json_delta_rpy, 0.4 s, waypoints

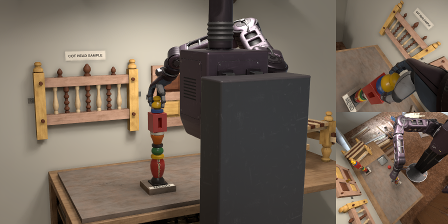R 596 -62 353, -1 0 -100, 96 27 -1, 48, tips 12 9 105, 20 69 106, 5 70 105, -9 33 56, -18 33 49. Base. Camera -898 576 631, 89 -41 -19, -42 -91 0

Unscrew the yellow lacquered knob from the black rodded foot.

{"arm": {"position": {"x": 1.6, "y": -1.2, "z": -0.2}, "rotation": {"roll": 0.3, "pitch": -0.2, "yaw": -54.0}, "grip": 0.48, "thumb": {"thumb_x": 0.0, "thumb_y": 5.0, "thumb_z": 0.0}, "index": {"index_x": 0.0, "index_y": -4.0, "index_z": 0.0}, "middle": {"middle_x": 0.0, "middle_y": -5.0, "middle_z": 0.0}, "ring": {"ring_x": 0.0, "ring_y": -0.1, "ring_z": -0.1}, "little": {"little_x": 0.3, "little_y": 0.0, "little_z": 0.1}}, "base": {"forward": -0.1, "left": 0.2, "turn_left": 0.0}}
